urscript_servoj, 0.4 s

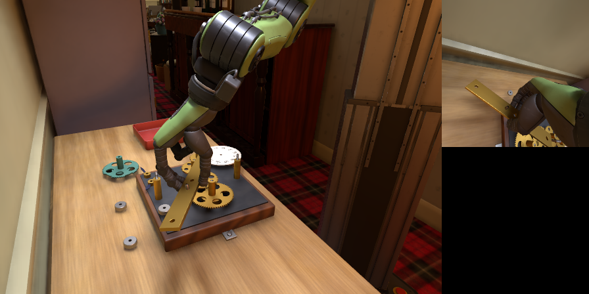R joints 8 25 83 -88 77, 449 -401 165, -5 20 -98, 16 -97 -20, 23, tips 16 27 124, 24 65 125, 6 64 125, -10 43 56. Torso joints 930. Base. Camera 825 -232 430, -86 -27 -44, -30 95 1
servoj([0.1446, 0.4398, 1.4538, -1.5308, 1.3521])
rq_move(195)
set_thumb([0.016, 0.027, 0.124])
set_index([0.024, 0.065, 0.125])
set_middle([0.006, 0.064, 0.125])
set_ring([-0.010, 0.043, 0.056])
set_torso([0.930])
set_base([0.000, 0.000, 0.0000])

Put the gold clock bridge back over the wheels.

servoj([0.0535, 0.4780, 1.5375, -1.6738, 1.6459])
rq_move(233)
set_thumb([0.017, 0.048, 0.118])
set_index([0.022, 0.055, 0.122])
set_middle([0.006, 0.053, 0.120])
set_ring([-0.010, 0.042, 0.056])
set_base([0.000, 0.000, -0.0001])
